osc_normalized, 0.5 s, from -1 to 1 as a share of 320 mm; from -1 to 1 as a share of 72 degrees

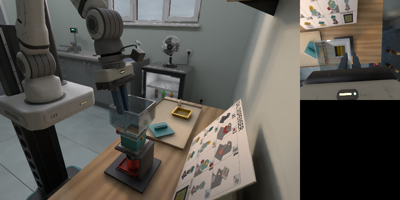R 544 -38 1113, 20 0 -98, 1 -100 0, 15. Base. Camera 791 -349 1322, -42 81 -42, 88 47 4

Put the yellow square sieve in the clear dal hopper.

[-0.001, 0.295, 0.114, -0.004, 0.018, 0.173, 0.68, 0.000, 0.000, 0.000]
